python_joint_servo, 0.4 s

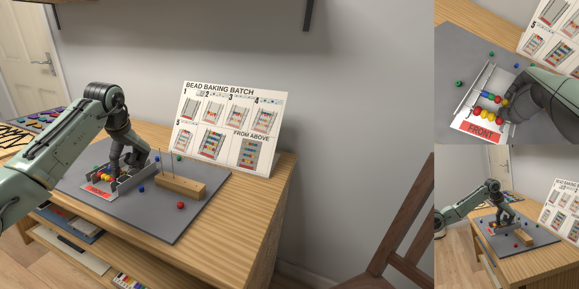R joints 2 10 104 4 -95 18, 570 27 813, -27 25 -93, 91 -25 -33, 13, tips 20 35 149, 20 81 150, 8 53 78, -13 51 70. Torso joints 636. Base. Camera 90 -430 1208, 85 27 -45, 30 -95 1
arm.servo_j([0.041, 0.176, 1.822, 0.062, -1.664, 0.321])
arm.gripper.move(0.013)
arm.move_thumb(0.020, 0.035, 0.149)
arm.move_index(0.020, 0.081, 0.150)
arm.move_middle(0.008, 0.053, 0.078)
arm.move_ring(-0.013, 0.051, 0.070)
torso.move(0.636)
base.move(0.000, 0.000, 0.000)

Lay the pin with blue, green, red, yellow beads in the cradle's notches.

arm.servo_j([0.033, 0.187, 1.919, 0.057, -1.734, 0.315])
arm.gripper.move(0.000)
arm.move_thumb(0.020, 0.045, 0.147)
arm.move_index(0.021, 0.071, 0.148)
arm.move_middle(0.008, 0.052, 0.085)
arm.move_ring(-0.013, 0.049, 0.076)
